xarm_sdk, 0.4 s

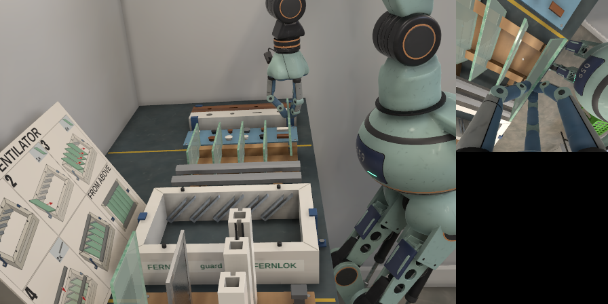R 261 -6 145, -1 0 -100, -95 31 1, 0, tips 0 -10 146, 6 5 146, -5 5 146. Base. Camera 617 1056 586, -17 -89 -43, -97 22 -8
arm.set_servo_cartesian([261.1, -6.2, 145.0, 179.5, -0.2, -107.8])
arm.set_gripper_position(2)
arm.move_thumb(0.0, -9.8, 146.4)
arm.move_index(5.7, 5.0, 145.8)
arm.move_middle(-4.9, 5.1, 145.8)
base.move(0.0, 0.0, 0.0)

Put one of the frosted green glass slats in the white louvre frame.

arm.set_servo_cartesian([271.8, 52.5, 191.2, 185.7, 0.5, -107.4])
arm.set_gripper_position(144)
arm.move_thumb(0.0, 13.7, 131.0)
arm.move_index(-19.9, -11.9, 123.3)
arm.move_middle(19.1, -12.9, 123.8)
base.move(-0.2, 0.2, 0.0)
